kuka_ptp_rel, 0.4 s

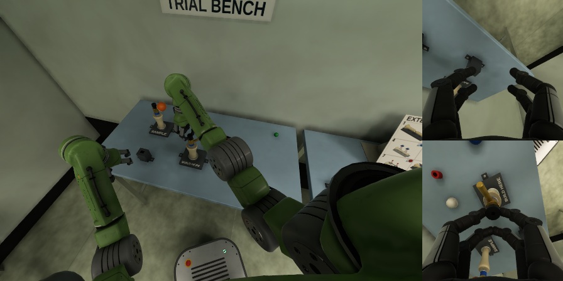R joints -18 25 67 15 52 -137 -59, 598 -34 1023, 0 0 -100, -61 79 0, 18, tips 19 -16 145, 18 18 146, -18 4 141, -18 -4 141. L joints 10 -14 55 90 49 -132 -42, 534 276 1000, 42 7 -91, -17 99 0, 59, tips 18 38 147, 18 -37 147, -18 -38 147, -18 38 146. Torso joints 742. Base. Head -15 52. Camera 108 -18 1582, 59 -16 -79, -26 -97 0

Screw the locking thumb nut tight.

R: PTP_REL {A1 1.51, A2 -1.24, A3 0.83, A4 0.94, A5 0.33, A6 -0.38, A7 46.43}
R: GRIP(3.0)
